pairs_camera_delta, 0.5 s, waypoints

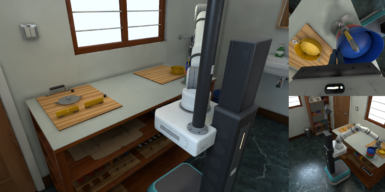R 382 -275 1465, -16 90 40, 16 42 -89, 4. Base. Camera 541, -1 -90 -43

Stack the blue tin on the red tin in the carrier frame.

position x=+0 y=+4 z=+1 rotation rx=+0.1 ry=+0.5 rz=+0.1 grip=+10 | base forward=+0 left=+0 turn_left=+0.0
